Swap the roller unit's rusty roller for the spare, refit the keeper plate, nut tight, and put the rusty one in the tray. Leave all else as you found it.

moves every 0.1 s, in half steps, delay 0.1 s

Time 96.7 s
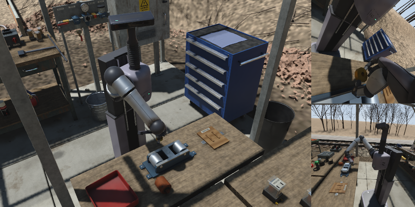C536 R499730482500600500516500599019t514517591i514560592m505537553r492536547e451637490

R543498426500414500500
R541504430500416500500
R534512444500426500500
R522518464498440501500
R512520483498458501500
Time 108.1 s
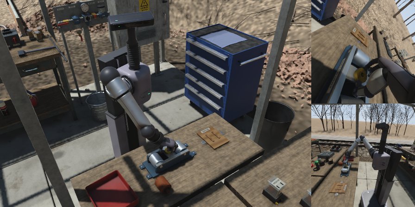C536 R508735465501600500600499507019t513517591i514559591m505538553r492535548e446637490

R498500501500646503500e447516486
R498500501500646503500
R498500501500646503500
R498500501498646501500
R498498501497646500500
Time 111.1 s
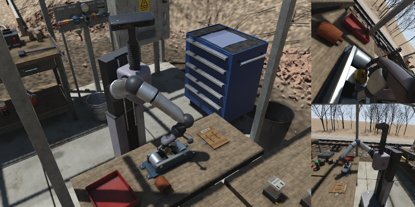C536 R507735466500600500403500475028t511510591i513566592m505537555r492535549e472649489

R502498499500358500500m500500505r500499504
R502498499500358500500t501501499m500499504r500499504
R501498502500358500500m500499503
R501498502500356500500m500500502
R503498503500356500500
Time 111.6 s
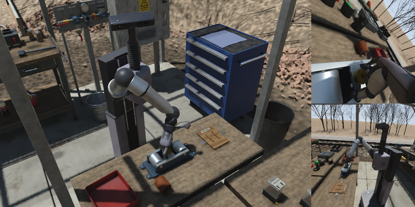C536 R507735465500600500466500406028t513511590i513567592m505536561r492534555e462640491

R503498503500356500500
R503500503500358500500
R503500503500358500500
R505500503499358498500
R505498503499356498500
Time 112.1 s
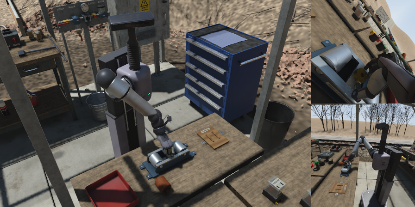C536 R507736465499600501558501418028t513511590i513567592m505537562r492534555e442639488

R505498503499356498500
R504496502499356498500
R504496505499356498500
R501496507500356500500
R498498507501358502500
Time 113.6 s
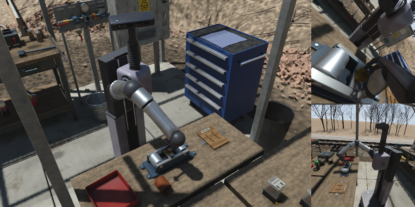C536 R508736466501600500464501593028t513511590i513567592m505537562r492534555e470652485

R500498503
hold
R500498503
hold
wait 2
Rt501505500i501495500
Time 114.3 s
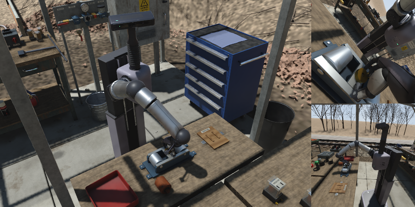C536 R508736466500600500449500586028t513511590i513567592m505537562r492534555e474654486

hold
Ri501495500
Ri500495500
Rt500502500i500495500
Rt500497500i500499500
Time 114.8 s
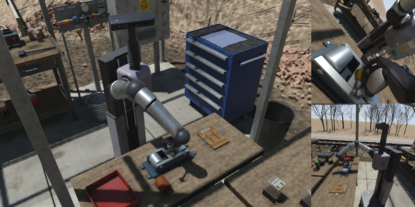C536 R508736466500600500449500586020t513516591i514561592m505537562r492534555e474653486

Rt500501500i501497499m500500499
Rt500505499i501494497m500500497r500500498
Rt500508498i501491496
Ri501492497m500500497r500500497
R501498502500524500500t501508498i502490497m500500497
R501498502498566501500r500500498e475492492
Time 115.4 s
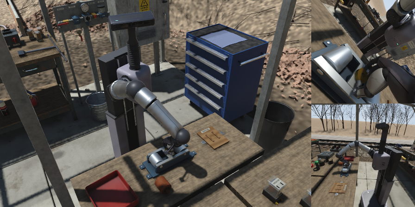C536 R508736466500600500449500586019t513517590i514560591m505537559r492534552e474653486

R501498502498608501500m500500497r500500498
R503498500498632501500r500500498
R502498499500642500500e429460496
R502498499500646500500m500500498r500501498
R502498499500648500500
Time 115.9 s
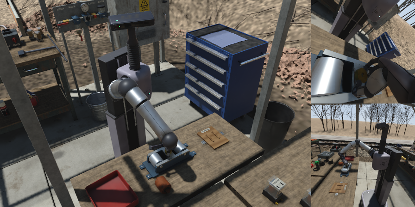C536 R508736466500600499520501598019t514517591i515560592m505537555r492534550e465650484

R502498499500648500500e429444524
R500498497500648500500m500501498r500501498
R499498498500646500500
R499498498500646500500
R499498498500646500500
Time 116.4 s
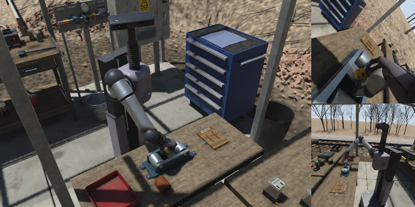C536 R508736465500600500593500536019t514517591i515559592m505538552r492536547e452639488

R499498498500648500500
R497498500501646502500e426514485
R497498500501646502500
R496498501501646502500
R496498501500646503500
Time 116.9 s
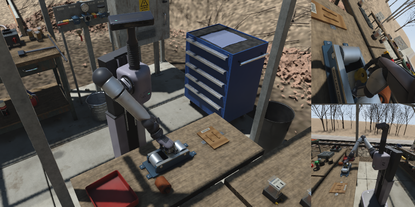C536 R508736465500600501581501442019t514517591i515559592m505538552r492536547e438638489

R496498501498646501500
R497498503498646501500
R497498503498648501500
R498498504498648501500
R498498504498648501500
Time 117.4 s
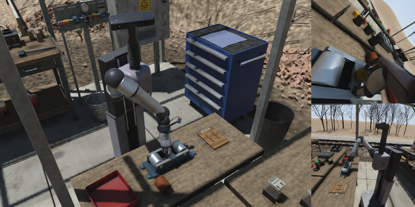C536 R507736465500600502505502400019t514517591i515559592m505538552r492536547e451639488

R498498504498646501500
R500498503498646501500
R501498504500646500500
R501498504500648500500
R501498504500648500500
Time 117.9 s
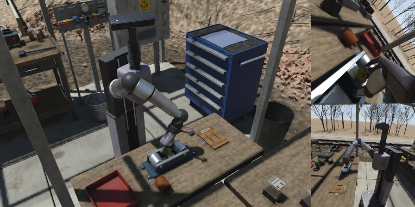C536 R507736466501600500414501449019t514517591i515559592m505538552r492536547e468645489

R503498503500648500500
R503498503500622500500e513538481
R501498502500580500500
hold
hold
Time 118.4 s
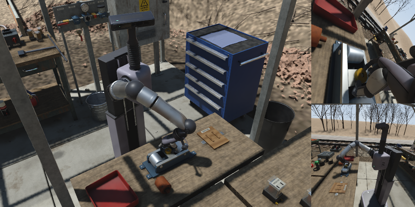C536 R508736466500600500404500528019t514517591i515559592m505538552r492536547e473653485

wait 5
R498496501
hold
hold
Rt501507498i500493498r500501500
R498494501500498500500t500502499i500497499r500501500
R497494503500484500500t500499500i500501500r500499500
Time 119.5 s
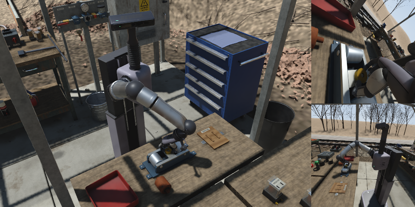C536 R508736466501600500405500531019t513517591i514559592m505538552r492536547e473654485

R497496503500464500500t500498500i501502500r500499500
R497496503499430498500t500496500i500503500
R497498503499398498500t499496499i500504499
R498498501500374500500t499494499i499507499m500499504r500499504
R498498501500362500500t498495499i499505499m500498506r500499506
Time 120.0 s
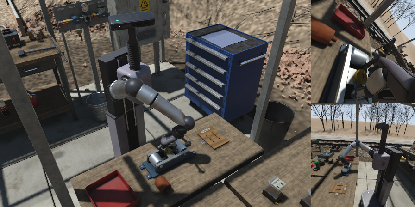C536 R507735466501600500400501493026t513512591i514564592m505538552r492535547e472651487

R500498500500358500500t500499500i499503500m500499507r500499506e461452519
R500498500500358500500t500501500m500500505r500500505
R500498500498358501500m500500504r500500503
R501498502498358501500
R501498502500356500500t501501500m500500502
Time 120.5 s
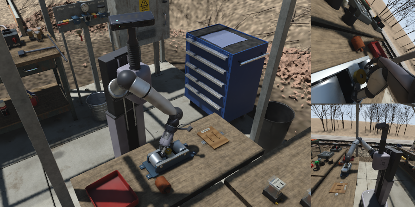C536 R507735465500600501448501415029t512510591i513568591m505536561r492534555e464642490

R503498503500356500500
R503498503500358500500
R503498503500358500500
R504498502500358500500
R505500503499356498500
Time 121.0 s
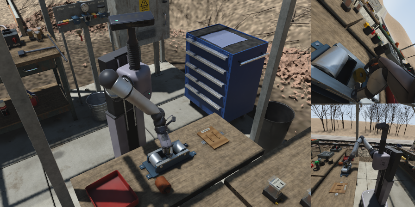C536 R507735465499600501541501409029t513511591i513568591m505536562r492534555e445639488

R505500503499356498500
R505498503499356498500
R505496503499358498500
R505494503500356497500
R502496506502356499500
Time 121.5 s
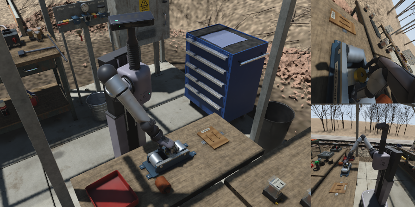C536 R508736465499600499598501482029t513511591i513568591m505536562r492534555e443635492

R498498507503356500500
R495500507501358502500e559546468
R496500508501358502500
R496500508501358502500
R498498507501358502500
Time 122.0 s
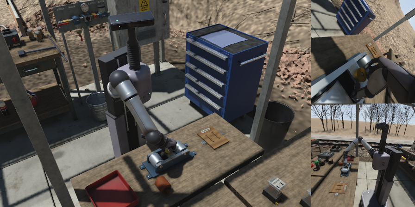C536 R508736465500600499570501571029t513511591i513568591m505536562r492534555e456641488

R497498505501358502500e571552489
R497498505501358502500
R499498506501358502500
R499498506501366502500
R499498506500402500500
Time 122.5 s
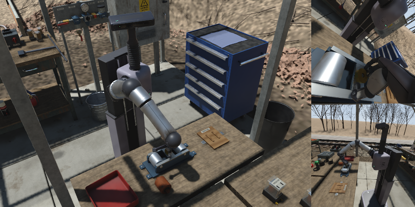C536 R508736466501600499491501600029t513511591i513568591m505536562r492534555e469651486

R498498504500442500500
R500498503500476500500
hold
hold
hold
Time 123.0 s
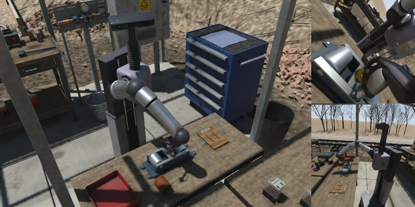C536 R508736466501600500449500586029t513511591i513568591m505536562r492534555e474653487

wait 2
Rt500506500i500495500
hold
Ri500495500
Rt500500499i501495500
Rt500497500i501495500
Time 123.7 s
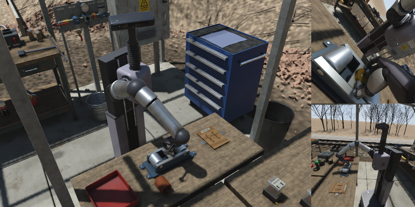C536 R508736466501600500449500586021t513515591i514563592m505536562r492534555e475653487

Rt500498500i500499500
Rt500502500i500497499m500500499
Rt500505499i500496498m500500497r500500497
R501498502500524500500t500503499i500497498
R501498502500566500500t501504499i501495499m500500497
R501498502500606500500m500500497r500500498
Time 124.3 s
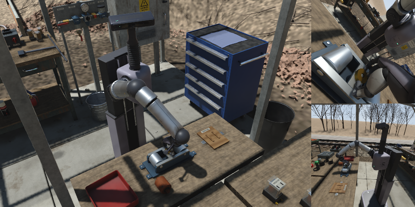C536 R508736466501600500451500587020t513515591i514560591m505537560r492534553e474653487

R503498500500632500500r500500498
R503498500500642500500t500504499i500494498m500500497r500500498
R502498499500646500500r500500498e426454504
R502498499500648500500t500504499i501493498m500500497r500500498
R502498499500648500500t500505499r500501498
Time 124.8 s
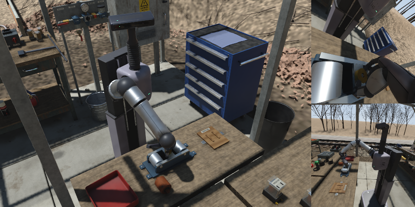C536 R508736466500600499520501598019t514517591i514560591m505537556r492534550e462648485

R500498497500648500500t500506498i501492497
R499498498502646499500t500503499i500495499m500501499r500501499e440448534
R497498497500646500500r500501499
R497498497500646500500
R496500498501648502500
